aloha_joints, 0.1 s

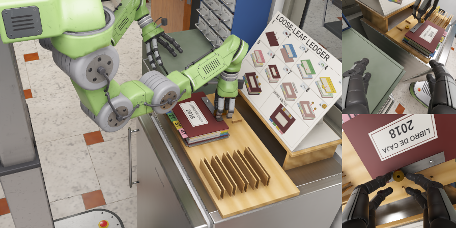R joints -19 16 51 35 45 -127 -5, 572 -25 85, -1 0 -100, 36 93 0, 31, tips 18 -24 146, 18 23 146, -18 22 147, -18 -22 147. L joints 39 -2 34 79 109 -147 78, 488 300 120, 35 -63 -69, -81 -58 13, 126, tips 18 74 147, 18 -74 147, -18 -74 147, -18 74 147. Torso joints 771. Base. Camera -52 -977 1015, 31 69 -65, 93 -37 5
[0.685, -0.029, 0.592, 1.385, 1.909, -2.563, 1.366, 1.00, 0.018, 0.074, 0.147, 0.018, -0.074, 0.147, -0.018, -0.074, 0.147, -0.018, 0.074, 0.147, -0.334, 0.272, 0.895, 0.604, 0.791, -2.216, -0.084, 0.24, 0.018, -0.024, 0.146, 0.018, 0.023, 0.146, -0.018, 0.022, 0.147, -0.018, -0.022, 0.147, 0.771, 0.000, 0.000, 0.000]

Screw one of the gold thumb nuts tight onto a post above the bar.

[0.685, -0.034, 0.602, 1.379, 1.908, -2.561, 1.362, 1.00, 0.018, 0.074, 0.147, 0.018, -0.074, 0.147, -0.018, -0.074, 0.147, -0.018, 0.074, 0.147, -0.351, 0.309, 0.819, 0.659, 0.808, -2.247, -0.529, 0.24, 0.018, -0.024, 0.146, 0.018, 0.023, 0.146, -0.018, 0.022, 0.147, -0.018, -0.022, 0.147, 0.771, 0.000, 0.000, 0.000]
